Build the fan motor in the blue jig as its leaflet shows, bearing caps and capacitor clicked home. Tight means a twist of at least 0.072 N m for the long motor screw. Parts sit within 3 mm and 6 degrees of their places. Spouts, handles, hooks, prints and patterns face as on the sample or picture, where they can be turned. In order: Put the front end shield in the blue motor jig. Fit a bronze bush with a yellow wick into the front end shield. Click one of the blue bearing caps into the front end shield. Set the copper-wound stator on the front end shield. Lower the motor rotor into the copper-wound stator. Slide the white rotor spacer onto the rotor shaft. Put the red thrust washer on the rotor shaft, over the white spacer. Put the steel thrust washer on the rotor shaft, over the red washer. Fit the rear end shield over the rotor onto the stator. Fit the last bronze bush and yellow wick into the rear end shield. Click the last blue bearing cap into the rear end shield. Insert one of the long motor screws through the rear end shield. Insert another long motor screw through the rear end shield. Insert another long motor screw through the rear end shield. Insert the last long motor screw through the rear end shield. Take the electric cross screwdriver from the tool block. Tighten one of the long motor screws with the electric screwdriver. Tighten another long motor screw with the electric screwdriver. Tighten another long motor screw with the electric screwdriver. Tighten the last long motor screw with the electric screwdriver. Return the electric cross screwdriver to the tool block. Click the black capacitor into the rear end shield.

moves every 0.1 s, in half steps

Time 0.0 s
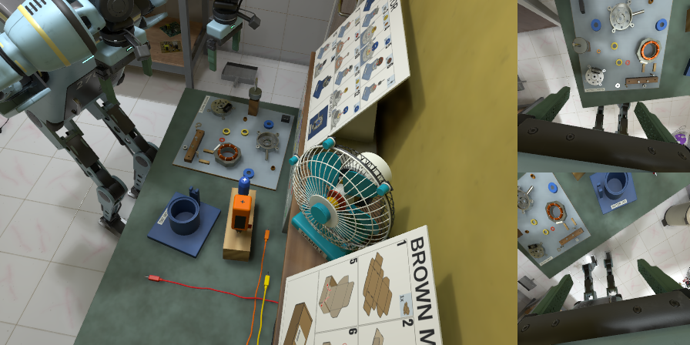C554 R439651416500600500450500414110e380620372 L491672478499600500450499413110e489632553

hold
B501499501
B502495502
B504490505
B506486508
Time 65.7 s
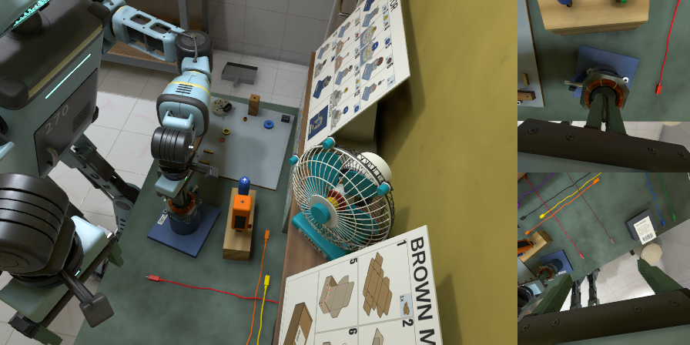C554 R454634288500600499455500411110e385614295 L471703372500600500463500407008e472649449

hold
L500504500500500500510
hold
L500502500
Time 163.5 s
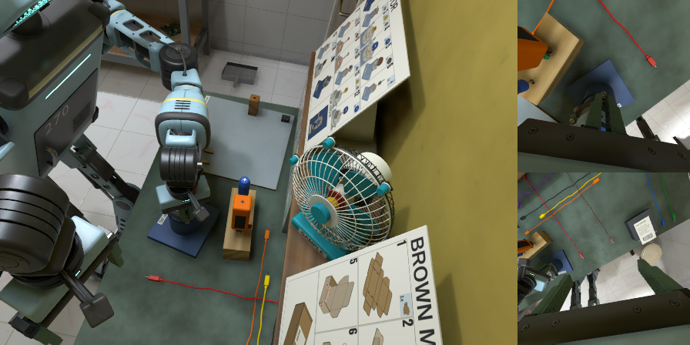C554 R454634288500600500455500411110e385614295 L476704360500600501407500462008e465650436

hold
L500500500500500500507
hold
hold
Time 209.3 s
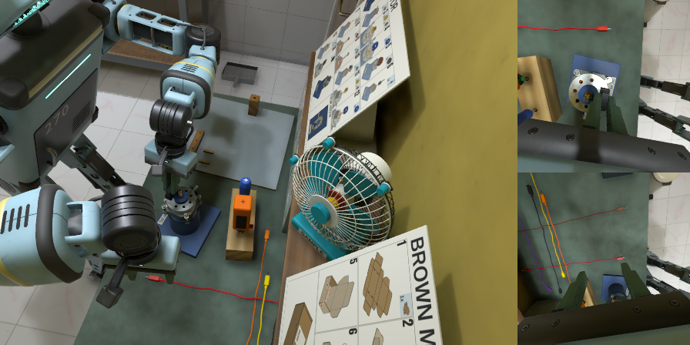C554 R468667308500600499400501506058e393621295 L465695374492598482407499538011e477650459

hold
L500538498
L500544498
L500546498
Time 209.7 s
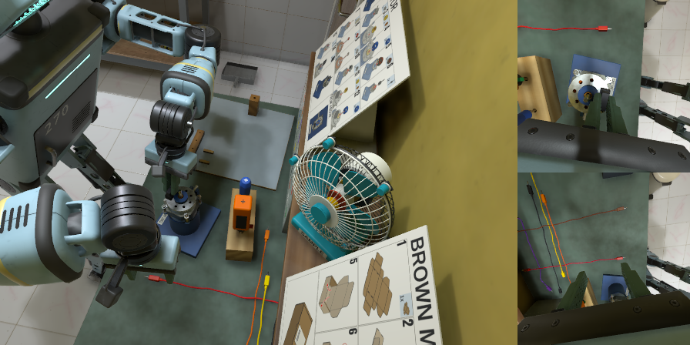C554 R468667309501600499400501506058e393621295 L465696374492598482407499538011e477651460

L500542498504500500500
hold
hold
L500532498
L500522498
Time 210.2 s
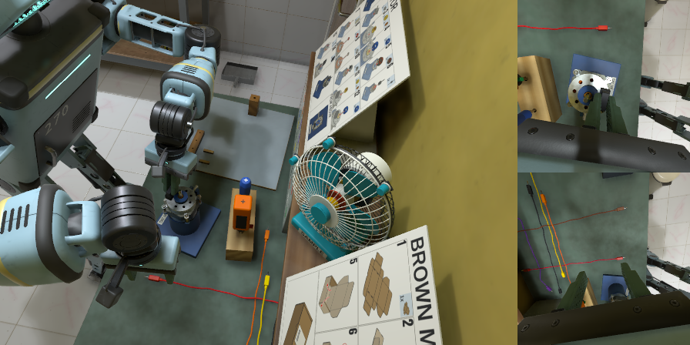C554 R468667308500600499400500506058e393621295 L465696374492598483407499538011e477651459

L500512498
L500504498502500498510e498490496
L500502498502500498506
L500500498
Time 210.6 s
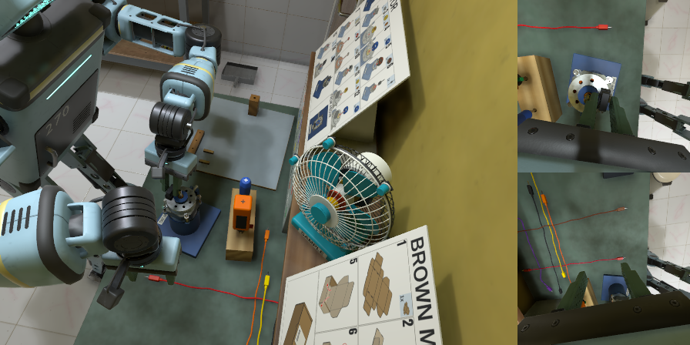C554 R468667308501600499400501506058e392621295 L465696374492598484407499538017e477650459

hold
hold
hold
hold
L500486500
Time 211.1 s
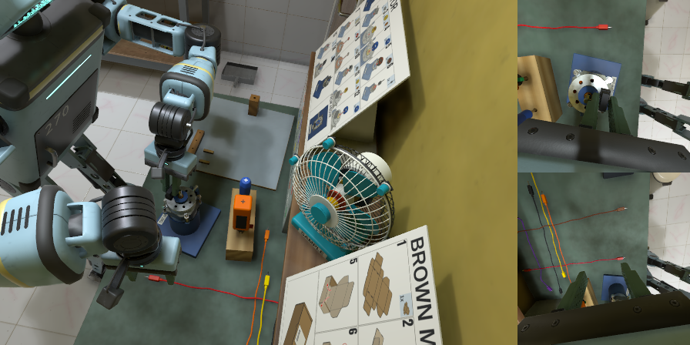C554 R468667308501600499400501506058e392621295 L465696374493598484407499538017e477649459

L500466500
L500442504502500500500
L497426512506500498500
L495422528514500493500
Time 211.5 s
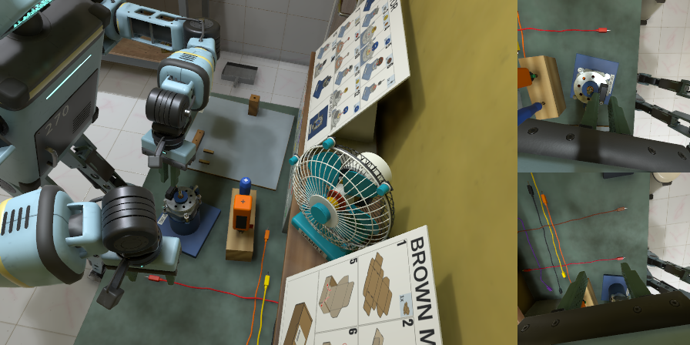C554 R468667308500600499400501506058e392621295 L465684375493599486407499538017e477643458

L492428540521500489540
L492444538520500491540
L495464528516500495540e490460494
L497484514508500496532
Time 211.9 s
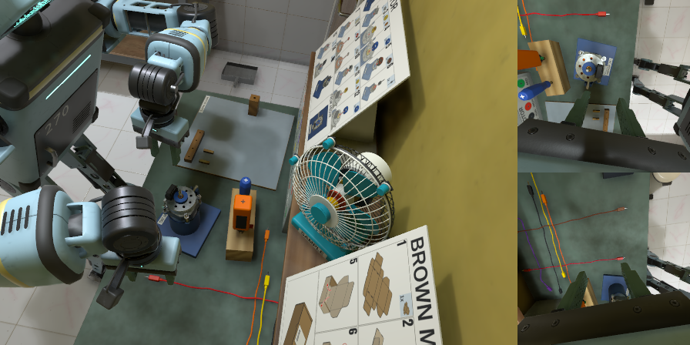C554 R468667308500600499400501506058e392621295 L463672382499600499407500538053e475633457

hold
hold
hold
hold
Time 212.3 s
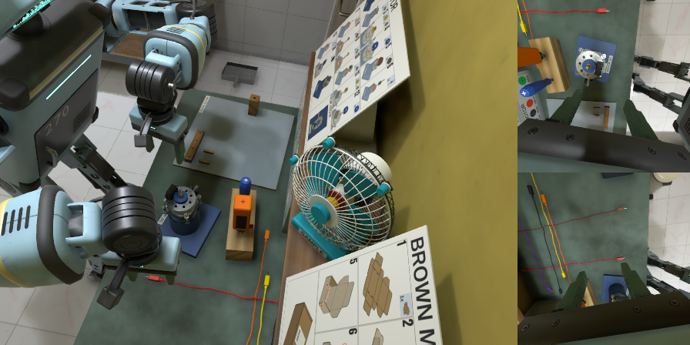C554 R468667308500600499400501506058e392621295 L463671383500600500407500538070e474631457

hold
hold
hold
hold
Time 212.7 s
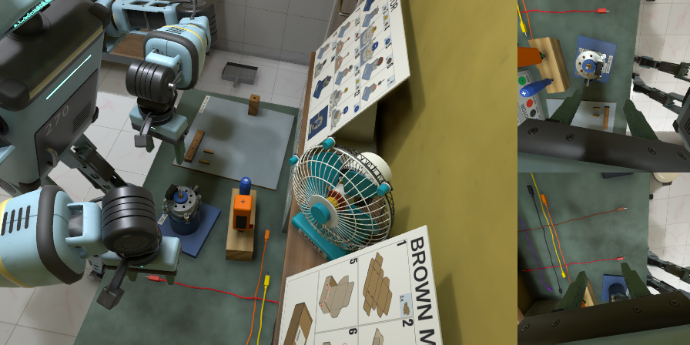C554 R468667308500600499400501506058e392621295 L463671383500600500407500538070e474632457

hold
hold
hold
hold
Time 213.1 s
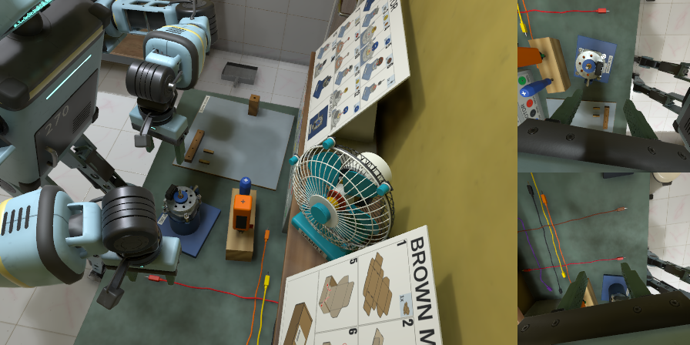C554 R468667308500600499400501506058e392621295 L463671383500600500407500538070e474632457

done
